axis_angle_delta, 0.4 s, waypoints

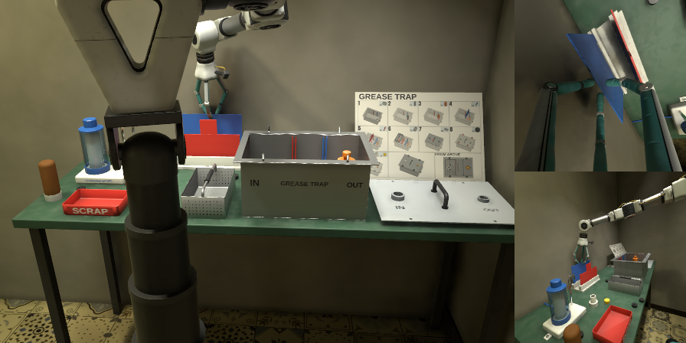R 766 -209 181, 23 -8 -97, -21 97 -12, 26, tips 0 -19 199, 17 10 200, -17 10 200. Base. Camera -801 -38 610, 90 -19 -39, -22 -98 -1

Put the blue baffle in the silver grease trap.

position: 0.0 0.1 -1.1; rotation: -0.46 -0.88 -0.15 0.1; gripper: 2.5; thumb: 0.0 0.1 0.0; index: -0.1 -0.1 0.0; middle: 0.1 -0.1 0.0
base: 0.0 0.0 0.0
